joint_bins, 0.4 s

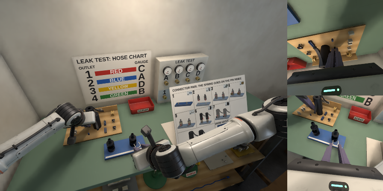R joints 79 36 -112 121 -161 67 -86, 495 -83 47, 67 17 -72, 25 -97 0, 24. L joints 62 22 -68 70 35 -64 -131, 698 150 43, 59 0 -81, 0 100 0, 4. Torso joints 390. Base. Camera 156 -21 557, 80 -19 -56, -23 -97 0

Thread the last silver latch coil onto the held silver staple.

128 128 128 128 128 128 128 37 130 136 130 149 129 114 134 10 128 128 128 128
